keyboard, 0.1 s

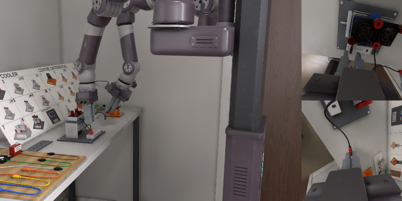R -178 307 1378, -42 89 17, -83 -46 31, 6. L -246 315 1213, 5 100 0, 20 -1 98, 20. Base. Camera 1159, 0 19 98, 100 -1 0

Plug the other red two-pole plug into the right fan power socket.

R> a1 r5 s2 k1 e2 j3 x6
